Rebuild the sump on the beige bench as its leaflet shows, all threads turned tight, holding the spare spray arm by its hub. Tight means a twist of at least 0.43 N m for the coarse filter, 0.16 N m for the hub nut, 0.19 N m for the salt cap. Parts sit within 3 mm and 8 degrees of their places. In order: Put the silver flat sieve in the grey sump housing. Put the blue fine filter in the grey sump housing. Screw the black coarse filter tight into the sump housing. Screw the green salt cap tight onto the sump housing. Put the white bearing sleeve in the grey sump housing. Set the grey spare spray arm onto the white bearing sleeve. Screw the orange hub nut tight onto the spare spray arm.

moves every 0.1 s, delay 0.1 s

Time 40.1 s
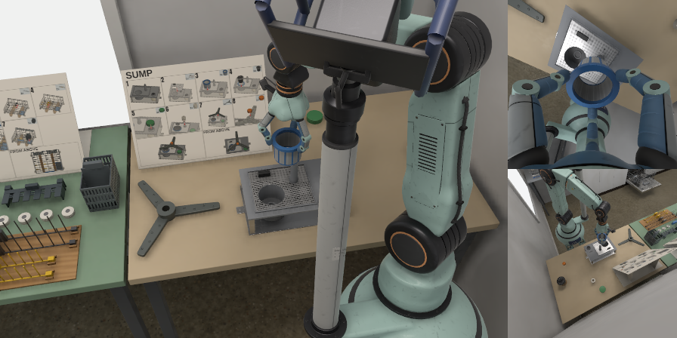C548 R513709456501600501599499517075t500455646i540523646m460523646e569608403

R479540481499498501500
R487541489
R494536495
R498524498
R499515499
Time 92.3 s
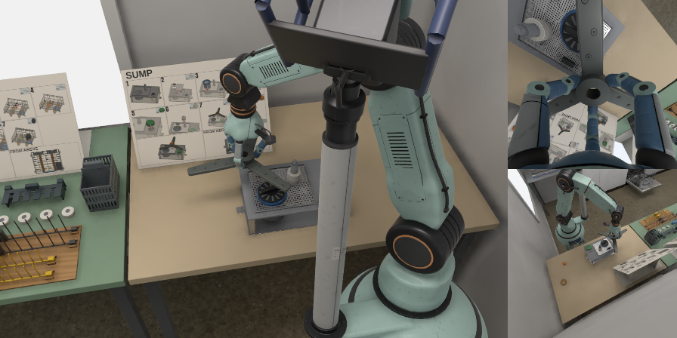C548 R493719459499600500405499468045t500472646i527515646m473516646e552616414

R557491510500477499500
R551497509500482499500
R539506507500489499500
R528513505500494499500
R515514503
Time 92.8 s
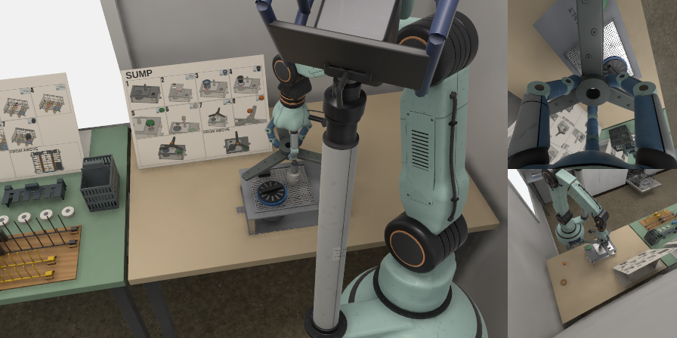C548 R521719463499600500422499438045t500471646i526516646m473516646e568610407

R505512501
R501508500
R500505500501500499500
hold
hold
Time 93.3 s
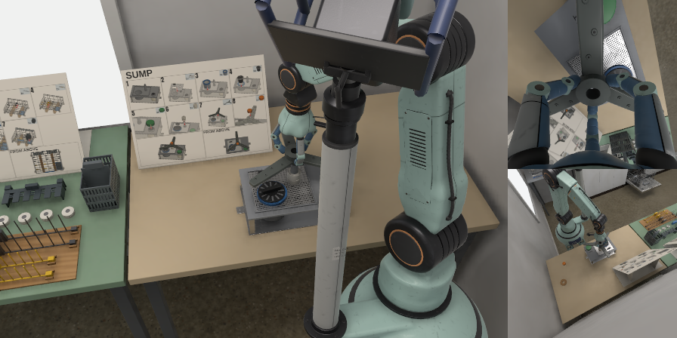C548 R522723464500600501422501437045t500471646i526516646m473516646e567610409

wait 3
R501501500499501500500
R503504501499502500500
R502509501
R501513500
R500517500
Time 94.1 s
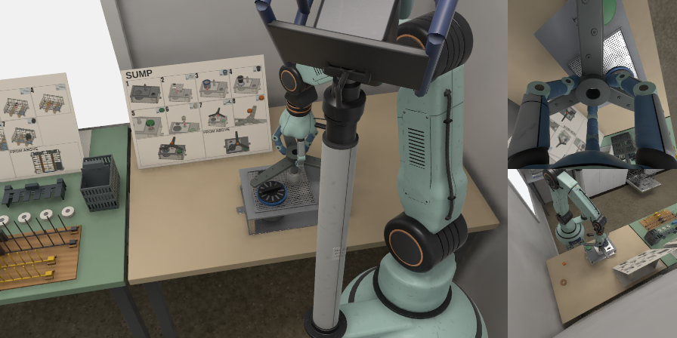C548 R523726464500600500421500439045t500471646i526516646m473516646e566611411

R500520500
R500520500
R500516500t500523490i469483483m530483484
R501509500t500508497i488494496m511494496
Rt500499500i501500500m499500500
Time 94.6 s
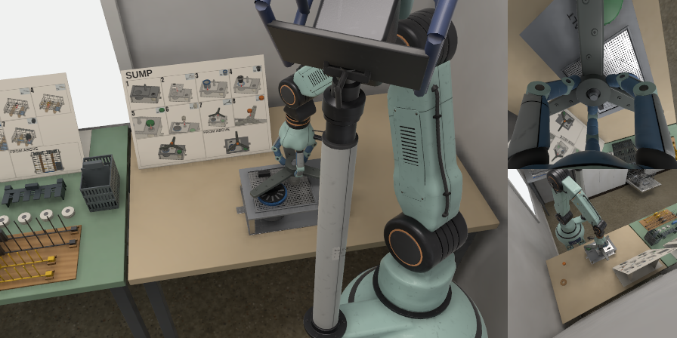C548 R523735464500600500421500439045t500472646i526516646m473516646e562613415

R500501500t500497500i503501500m498501500
Rt500495500i504502500m497502500
R500500500t500491500i506502500m495503500
Rm494503500
Rt500496500i503501500m498501500
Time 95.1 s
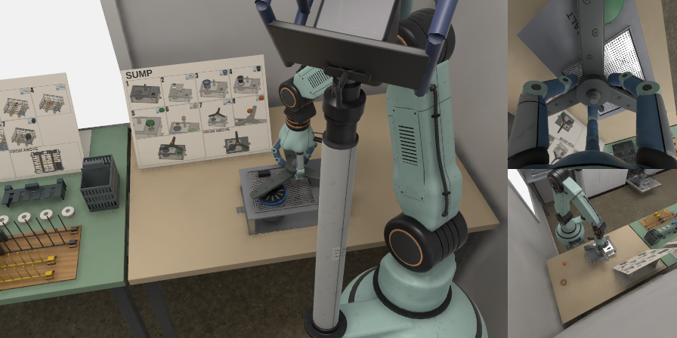C548 R523736464500600500421500439055t500466646i531518647m469519646e562613416

hold
R500499500
R500497500
R500492500
R501487500
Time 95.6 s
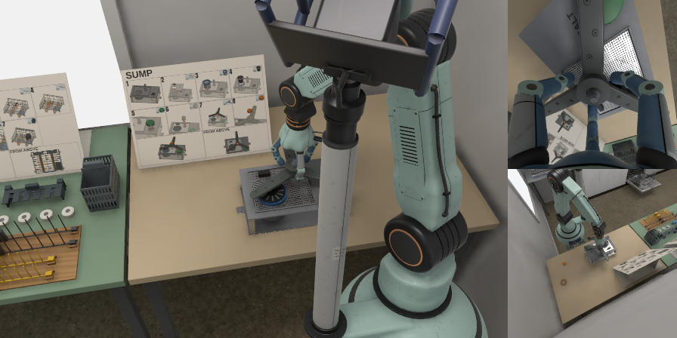C548 R523734464500600500421500439062t500462646i533519647m466520646e563613415

R504482500
R509478500
R520481500499501500500
R532487500
R545493501
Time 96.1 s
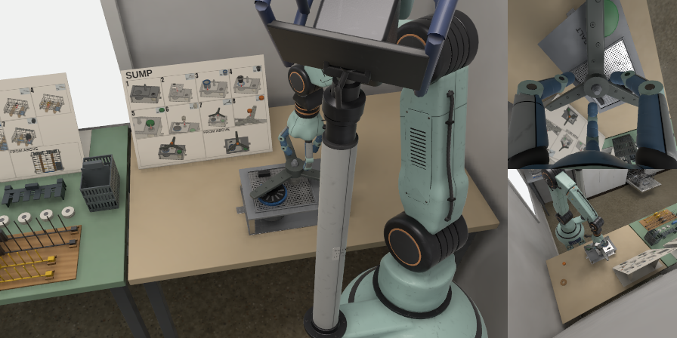C548 R532724464500600499420500440062t500462646i533519647m466520646e570609407

R555499501500501499500t500504500i496498500m504497500
R561504501m508495500
R564509501501501499500i496498500m504497500
R563513500501502500500t500504500i496498500m503498500
R564516500i496498500m503498500
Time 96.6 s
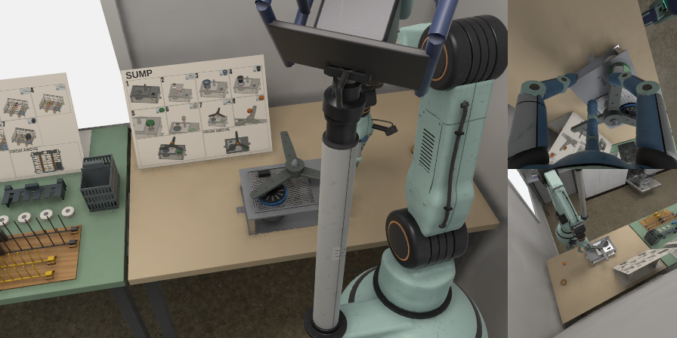C548 R564727464499600500419499441051t500466646i529517646m472516646e577607400

R564519501500501499500t500504500i496498500
R563522501500501498500t500502500i496498499m503498500
R560525501500501498500t500511497i485491494m514492495
R560528500500501498500t500503499i495497498m505497498
R556532500500501499500t500511497i487492495m514492495
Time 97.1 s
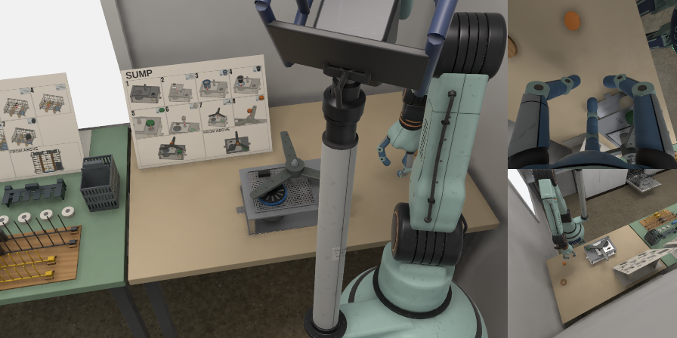C548 R598740463499600499418499443029t500475644i518511643m482510644e582610411

R550535501501501499500t500495502i508504503m493504503
R538535501501501498500
R525533500m490506504
R513525500
R505517500
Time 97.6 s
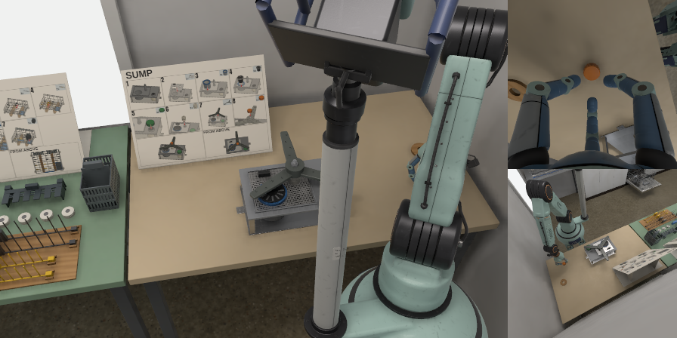C548 R616757463499600500417499444042t500471646i525514646m475514647e593619428

R501508500
hold
hold
hold
hold
R501504499
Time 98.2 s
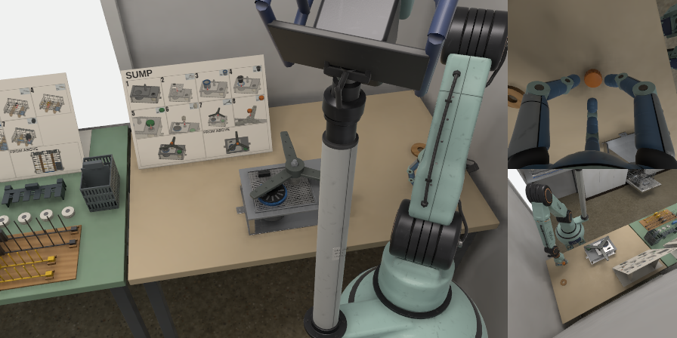C548 R616759464500600500417500444043t500470646i525514646m475514647e594620430

R501509498
R501513498
R500515499t500505500i497498501m505497500
R500512500
R500506500i496498500
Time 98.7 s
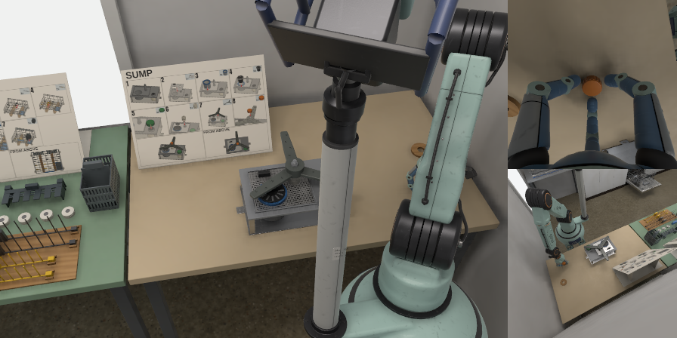C548 R617765463500600500417500444037t500474646i524514647m478513647e596623434

Rt500505500i495497500m505497500
Rt500504500i495497500m505497500
Rt500504500i495498500m505497500
Rt500501500i498499499m502499499
Rt500507497i490494495m510494495
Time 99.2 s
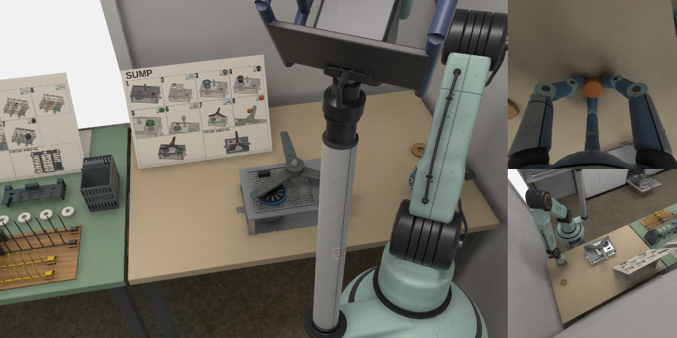C548 R617766463500600500417500444029t500478647i520511647m482510648e596623435

Rt500515493i481489489m519489489
Rt500520490i476486485m524486484
Rt500518491i477487486m523487485
hold
R500495500m522488487
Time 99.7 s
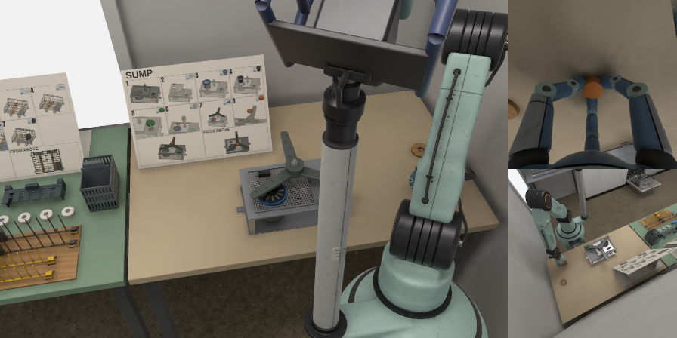C548 R617766463500600500417500444024t500480646i519510646m484509646e596623435

R498489500500499500500
R490481500500495500500
R481474500500492500500
R469468500500487500500
R458465500500482500500
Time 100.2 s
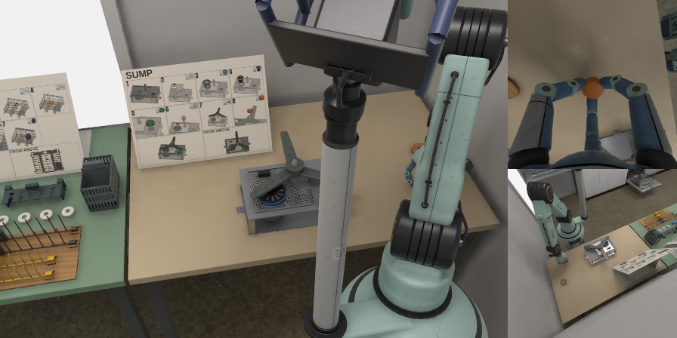C548 R608754463501600501425501434024t500480646i519510646m484509646e588616424

R451467499499478501500
R448469500499475501500
R446470500499473501500
R445471500499472501500
R443473500500471501500
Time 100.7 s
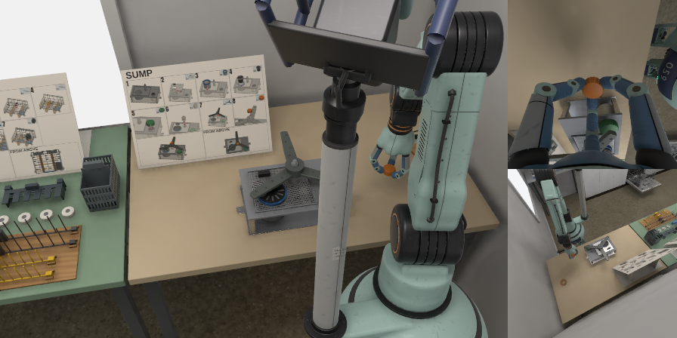C548 R580736463501600500464500407024t500480646i519510646m484509646e578608406

R441474500500470502500
R441476500499471502500
R441478500499472501500
R439480500499473501500
R440483500499476502500
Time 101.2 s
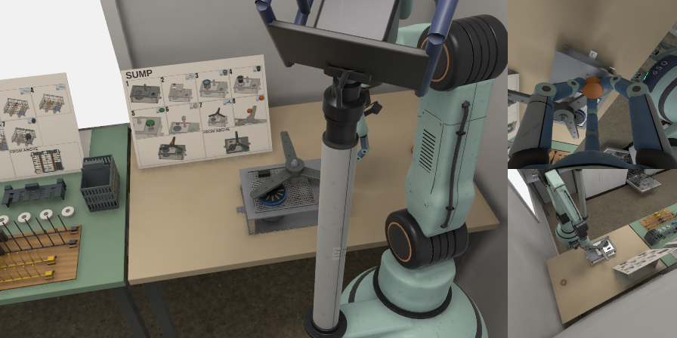C548 R548723463502600500517500401024t500480646i519510646m484509646e575607401

R444488500499481502500
R450493500500485502500
R459500500500490501500
R469506500499495501500
R483510500
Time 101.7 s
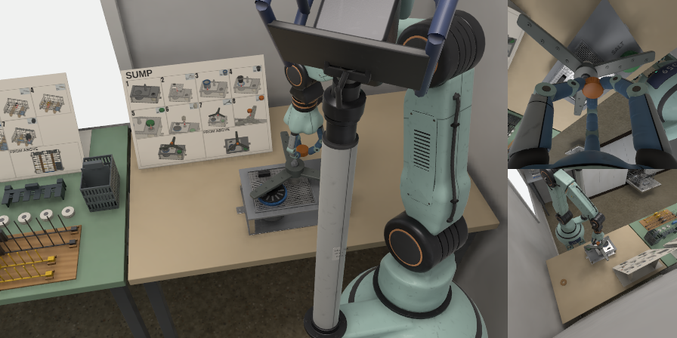C548 R523721463501600500540500408024t500480646i519510646m484509646e568610408

R494511500
R498509500
R499505500
R500502500
hold
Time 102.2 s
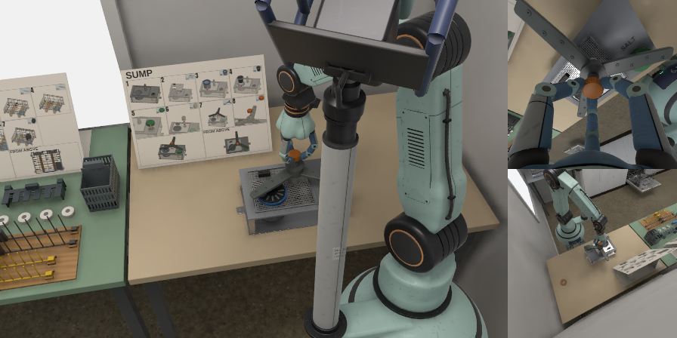C548 R521725463500600500540500408024t500480646i519510646m484509646e566611410

hold
hold
Ri477486486m522489487
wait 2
R500502500
R501504500
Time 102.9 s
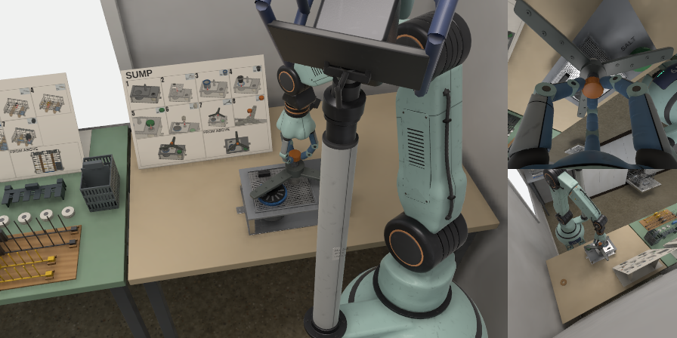C548 R521725463500600500540500408024t500480646i519510646m484509646e566611410

R501505501
R500504501
R500504500
R500505499
R500505500
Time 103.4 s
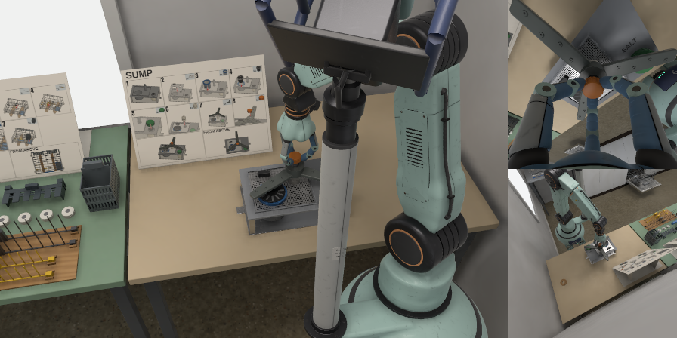C548 R522727463500600500540500408024t500480646i519510646m484509646e565611411

R500504500
R500504500
R500503500
hold
hold
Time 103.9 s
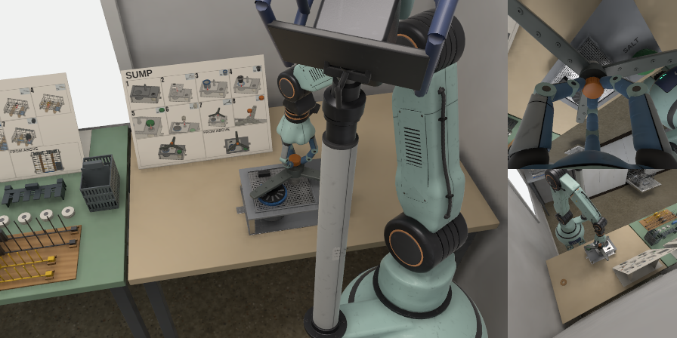C548 R521729463500600500540500408024t500480645i519510646m484509646e565612412

R500502500
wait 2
R500502500500512500500
R500501501500526500500
R500501501500538500500
R500501501500549499500i476487487m521488488
R501501501500553499500
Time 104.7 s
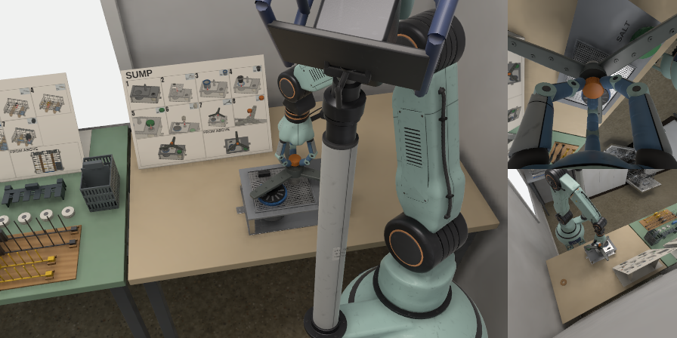C548 R521729464500600500487500401024t500480645i519510646m484510646e565612412

R501501501500554500500
R501501501500553500500
R501501501500555500500
R501502500500554500500
R501501500500553500500
